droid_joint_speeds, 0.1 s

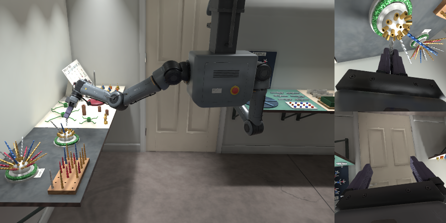R joints -6 4 -8 126 -3 -69 4, 522 -182 912, 77 10 -63, -16 99 -3, 94. L joints 15 53 31 56 -43 -103 80, 274 847 905, -49 44 -75, -86 -12 49, 10. Torso joints 387. Base. Camera -1327 516 1594, 91 -17 -39, -17 -99 3

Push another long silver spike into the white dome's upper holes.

[0.00, 0.00, 0.00, 0.00, 0.00, 0.00, 0.00, 0.00, -0.04, 0.01, -0.06, -0.07, 0.05, 0.11, 0.02, 1.00, 0.000, 0.000, 0.000, 0.00]
